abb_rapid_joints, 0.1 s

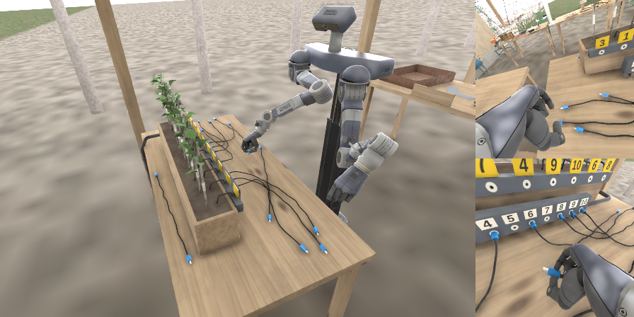R joints -74 84 126 103 -42 -28 -1, 474 -73 72, 22 41 -89, 65 -74 -18, 3, tips 18 33 106, 19 59 107, 7 45 63, -10 43 56, -22 42 51. L joints 56 44 6 84 32 -104 -21, 424 543 219, 10 -28 -95, -94 -34 0, 16, tips 17 -25 107, 17 -68 107, 7 -44 74, -10 -40 66, -21 -39 59. Torso joints 688. Base. Camera 990 1062 854, -30 -78 -55, -92 39 -5
T_ROB_R: MoveAbsJ [-73.9,83.8,125.9,103.4,-42.0,-28.0,-1.1], vmax, fine, tool0;
T_ROB_R: g_MoveTo 3.3;
T_ROB_R: Set_thumb [17.5,33.3,106.2];
T_ROB_R: Set_index [18.5,58.7,107.2];
T_ROB_R: Set_middle [6.5,44.6,62.5];
T_ROB_R: Set_ring [-10.0,43.1,55.7];
T_ROB_R: Set_little [-22.0,41.8,50.7];
T_ROB_L: MoveAbsJ [56.3,43.5,5.8,84.0,32.4,-103.8,-20.9], vmax, fine, tool0;
T_ROB_L: g_MoveTo 15.7;
T_ROB_L: Set_thumb [17.0,-25.4,106.6];
T_ROB_L: Set_index [17.3,-68.1,107.4];
T_ROB_L: Set_middle [6.7,-43.9,74.0];
T_ROB_L: Set_ring [-9.6,-40.5,65.7];
T_ROB_L: Set_little [-21.5,-39.3,59.3];
Set_torso [687.5];
Set_base [0.0,0.0,0.0];

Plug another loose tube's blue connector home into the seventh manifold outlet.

T_ROB_R: MoveAbsJ [-64.4,90.7,130.5,98.4,-56.5,-19.7,8.8], vmax, fine, tool0;
T_ROB_R: g_MoveTo 0.0;
T_ROB_R: Set_thumb [18.1,37.6,104.0];
T_ROB_R: Set_index [19.4,54.2,105.3];
T_ROB_R: Set_middle [6.5,44.6,62.4];
T_ROB_R: Set_ring [-10.3,42.7,55.8];
T_ROB_R: Set_little [-21.3,41.0,51.3];
T_ROB_L: MoveAbsJ [56.3,43.6,5.7,84.0,32.4,-104.0,-20.8], vmax, fine, tool0;
T_ROB_L: g_MoveTo 15.8;
T_ROB_L: Set_thumb [17.2,-25.8,106.7];
T_ROB_L: Set_index [17.4,-68.2,107.3];
T_ROB_L: Set_middle [6.7,-43.9,74.1];
T_ROB_L: Set_ring [-9.7,-40.7,64.9];
T_ROB_L: Set_little [-21.3,-39.5,59.3];
Set_torso [686.6];
Set_base [0.3,0.1,0.0];
